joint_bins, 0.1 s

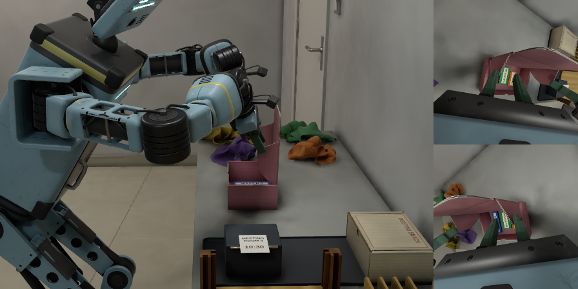R joints 119 36 -79 109 76 -70 76, 555 -60 189, 37 39 -84, 6 -92 -40, 32. L joints 118 47 -77 118 74 -73 80, 541 131 197, 43 -33 -84, 5 -92 38, 32. Torso joints 343. Base. Camera 553 -1576 662, -7 95 -30, 100 7 0

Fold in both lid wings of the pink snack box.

128 131 132 116 147 127 114 74 136 120 132 113 147 119 120 75 128 128 128 128
